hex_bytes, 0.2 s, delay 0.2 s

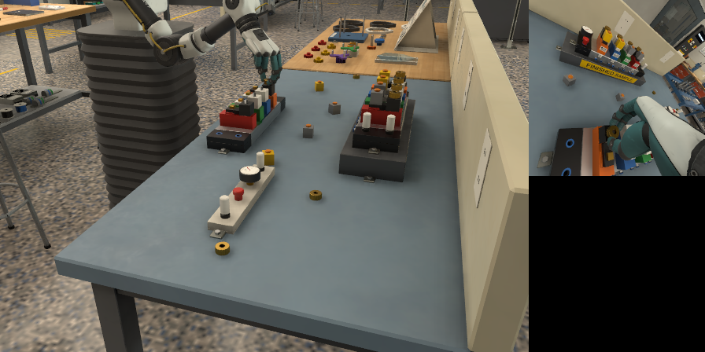R 8 365 1316, 1 100 1, 65 0 -76, 17, tips 14 30 124, 24 62 125, 6 62 126, -10 42 56, -22 41 52. Base. Camera 479, 0 46 89, 100 1 0

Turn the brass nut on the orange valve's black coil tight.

8008008007F67FFCB9F91800800800800800800800800800800800800800800800800800800
